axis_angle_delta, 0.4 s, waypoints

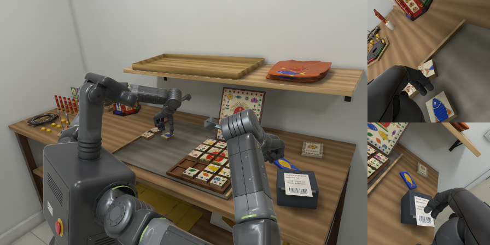R 449 -323 1010, 17 3 -99, 97 17 17, 54, tips 15 12 124, 24 81 126, 6 82 125, -10 40 66, -22 39 59. L 581 355 853, 0 0 -100, 7 -100 0, 54, tips 15 -12 124, 24 -81 125, 6 -81 126, -10 -41 66, -21 -40 59. Base. Camera -107 -731 1450, 54 74 -40, 78 -62 -9

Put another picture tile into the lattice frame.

right position: 0.0 0.0 0.0; gripper: 5.4; thumb: 0.0 0.0 0.0; index: 0.0 0.0 0.0; middle: 0.0 0.0 0.0; ring: 0.0 0.0 0.0; little: 0.1 -0.1 0.0
left position: 0.2 -0.1 -1.9; thumb: 0.0 -0.2 0.0; index: 0.0 0.1 0.0; middle: 0.0 0.1 0.0; ring: 0.0 0.0 0.0; little: 0.0 0.0 0.0
base: 0.0 0.0 0.0
